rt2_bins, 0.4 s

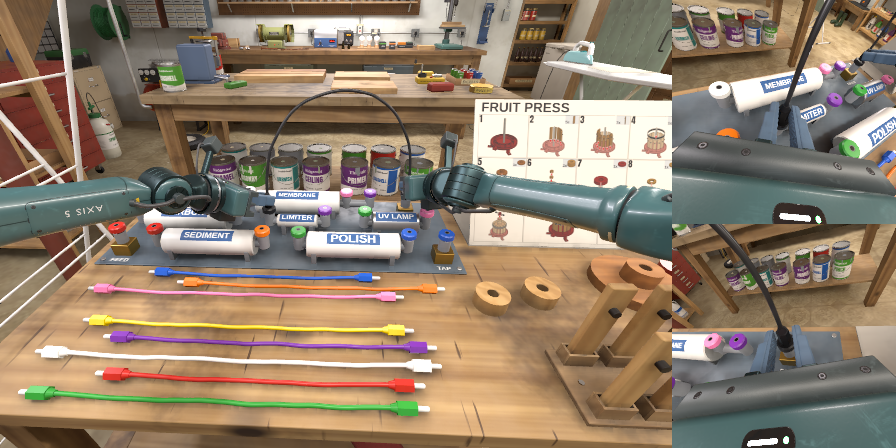R 763 -143 88, 88 23 -42, 25 -97 -1, 23. L 686 170 90, 73 -51 -45, -57 -82 1, 16. Base. Head 2 33. Camera 115 3 403, 84 3 -55, 3 -100 0

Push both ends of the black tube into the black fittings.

0 128 128 128 128 128 128 184 128 128 128 127 127 128 255 128 128 128 128 128
